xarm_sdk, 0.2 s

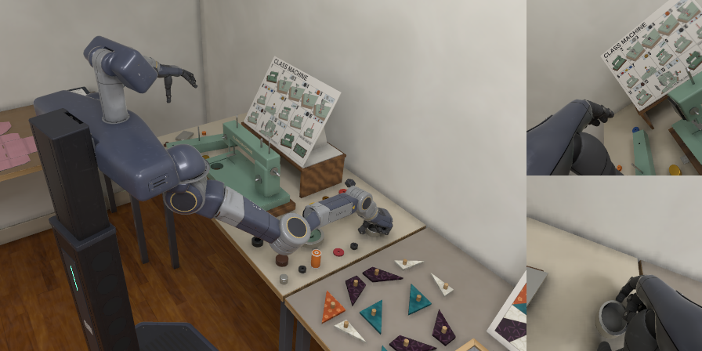R 692 -413 791, 9 18 -98, 89 -45 0, 40, tips 15 9 116, 15 85 117, 6 44 74, -10 41 66, -21 39 59. L 501 380 1104, 29 -8 -95, -94 16 -30, 96, tips 15 12 123, 21 -106 124, 4 -106 125, -13 -107 122, -28 -104 102. Base. Camera -485 -1060 1879, 58 59 -56, 71 -70 1
right.set_servo_cartesian([691.9, -412.9, 791.3, -179.9, -11.9, 63.5])
right.set_gripper_position(357)
right.move_thumb(15.4, 8.9, 116.0)
right.move_index(15.3, 85.0, 117.2)
right.move_middle(5.9, 43.6, 74.2)
right.move_ring(-9.9, 40.5, 66.3)
right.move_little(-21.1, 38.7, 59.2)
left.set_servo_cartesian([501.1, 379.8, 1104.3, -162.8, -1.5, -100.1])
left.set_gripper_position(850)
left.move_thumb(15.0, 12.0, 123.1)
left.move_index(21.1, -105.6, 124.2)
left.move_middle(4.0, -106.2, 125.3)
left.move_ring(-12.5, -106.9, 121.5)
left.move_little(-28.1, -104.4, 102.2)
base.move(0.0, 0.0, 0.0)

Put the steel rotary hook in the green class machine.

right.set_servo_cartesian([695.1, -410.8, 791.5, -179.9, -11.9, 63.5])
right.set_gripper_position(336)
right.move_thumb(15.4, 11.0, 113.0)
right.move_index(15.3, 81.0, 111.2)
right.move_middle(5.9, 43.6, 74.1)
right.move_ring(-10.1, 40.7, 66.3)
right.move_little(-20.8, 38.7, 59.2)
